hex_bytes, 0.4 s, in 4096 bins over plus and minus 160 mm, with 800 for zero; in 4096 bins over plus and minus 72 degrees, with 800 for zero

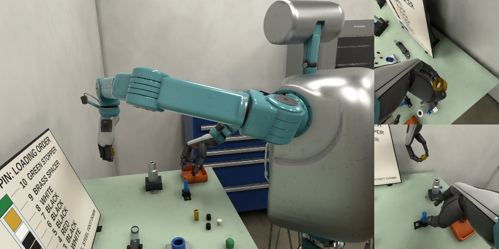R -7 403 881, -33 82 -47, -83 0 57, 21, tips 15 21 125, 15 72 126, 7 43 74. L -283 328 879, -10 83 55, -4 -56 83, 30, tips 15 -25 124, 21 -71 125, 5 -69 124. Base. Camera 493, -1 27 96, 100 4 0

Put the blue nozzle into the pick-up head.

7E28019CD800800800E8F7FE86C801802778802800800800800800800800800800D7B800800800800800800800800800800800800
